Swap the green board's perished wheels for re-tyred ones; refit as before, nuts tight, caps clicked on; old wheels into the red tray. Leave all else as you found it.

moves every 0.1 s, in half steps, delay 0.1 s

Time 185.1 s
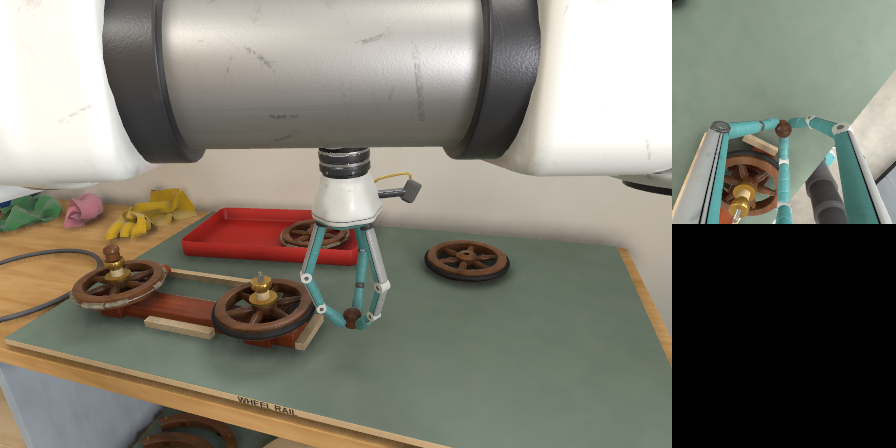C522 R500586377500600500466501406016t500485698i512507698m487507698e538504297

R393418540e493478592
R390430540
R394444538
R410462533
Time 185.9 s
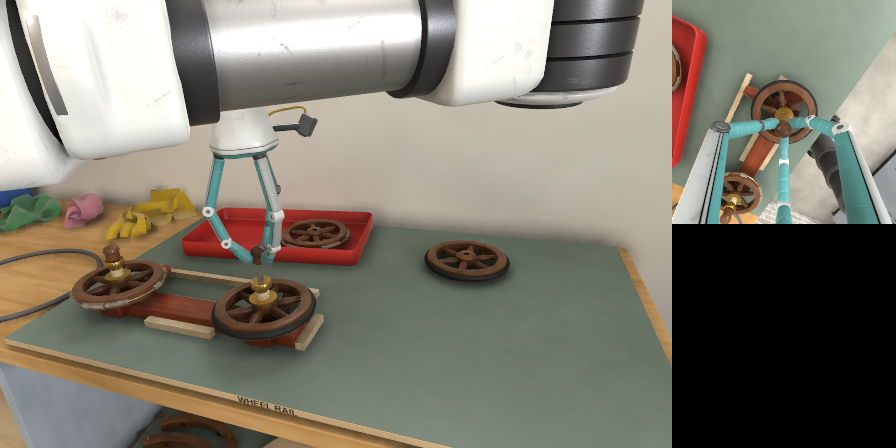C522 R470568389501600500466500406016t500485698i512507698m487507698e533499327

hold
hold
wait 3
Ri485493494m516491493
hold
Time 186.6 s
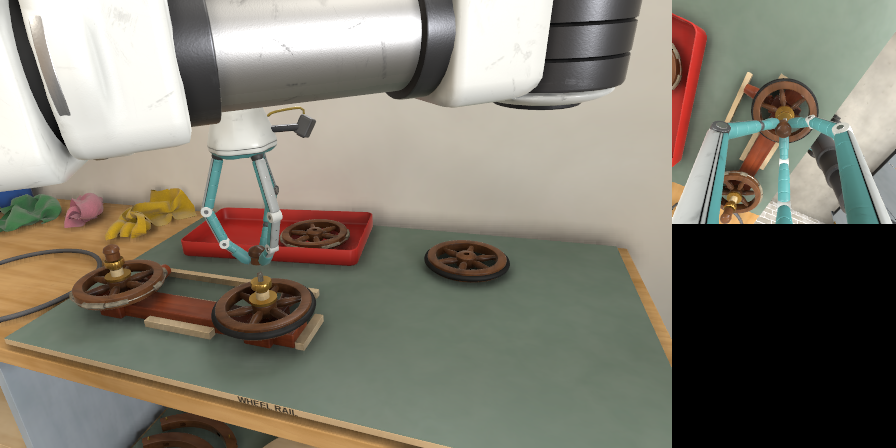C522 R470569389500600500466500406016t500485698i512507698m487507698e533499328

hold
R497500498t500512496i481490492m519489492
R498504496t500513496m519488492
R499508494
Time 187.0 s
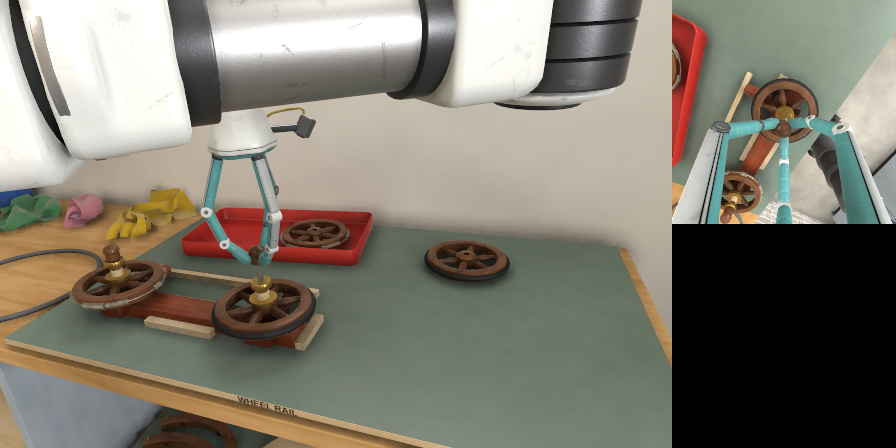C522 R470569389500600500466500406015t500485698i511507698m488507698e533499328

R499510494
R498512496
R497512498
R498512499
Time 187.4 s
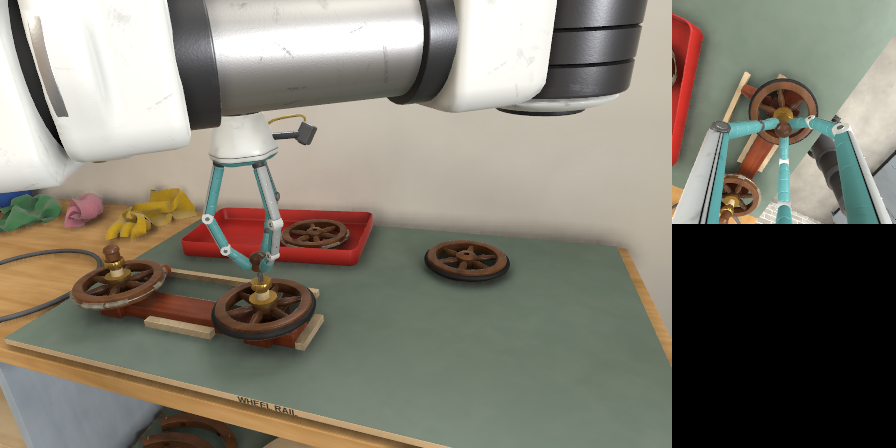C522 R470571388500600500466500406015t500485698i511507698m488507698e533500327

R498512499
R498512499
R497510498
R496510499
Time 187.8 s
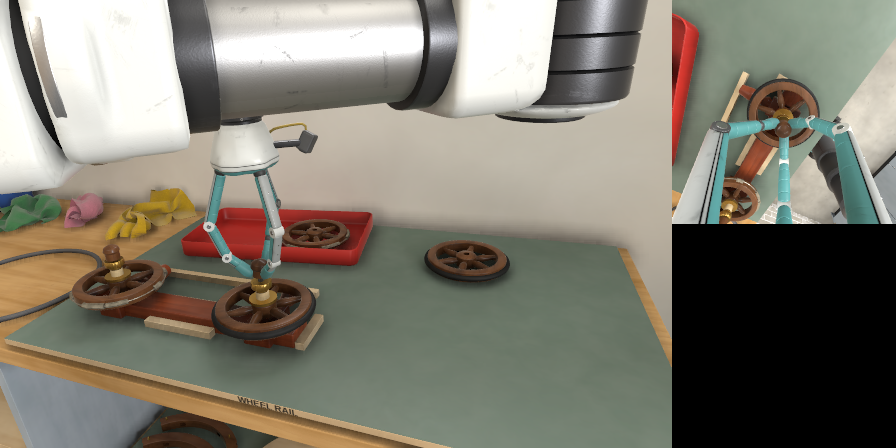C522 R470574388500600500466500406015t500485698i511507698m488507698e533501327

R497508500
R497508500
R498506499
R498508499i482489492m520489491
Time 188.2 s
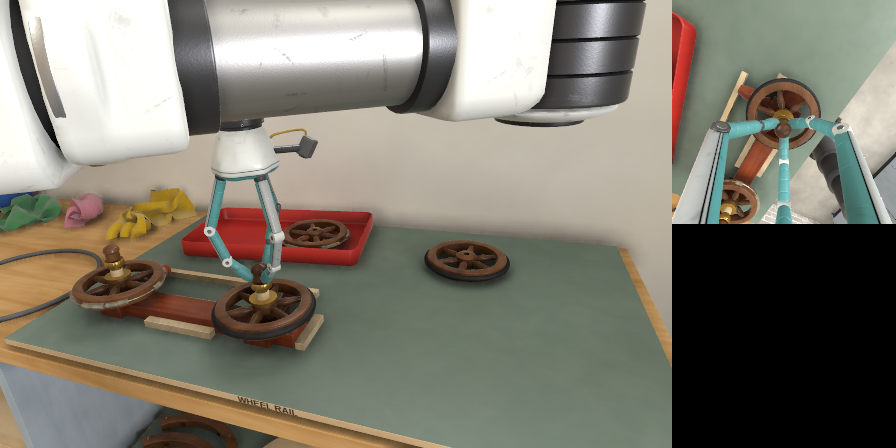C522 R470575388500600500466500406015t500485698i511507698m487507698e533502327

R498510499
R498512499
R498514499
R498514499
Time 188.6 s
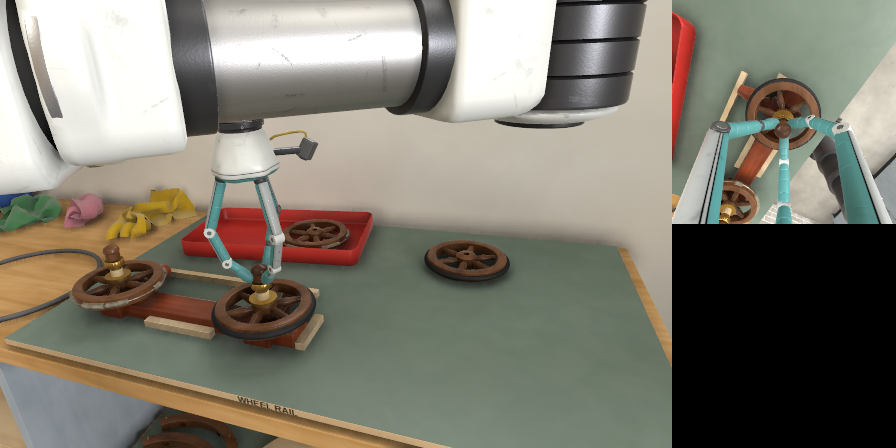C522 R470576388500600500466500406015t500485698i511506698m488507698e533502327

R498514499
R498496499i481493493m519488492
hold
hold
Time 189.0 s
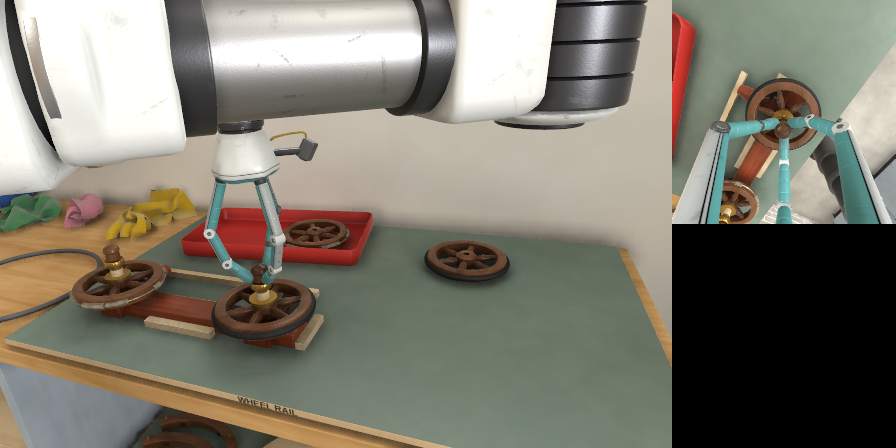C522 R470576388500600500466500406015t500486698i511505698m487507698e533503327

hold
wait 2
R498500499500498500500t500506498i490497497m510494497
R498500499500496500500t500499500i500500501m500500501
Ri501500500m499500500
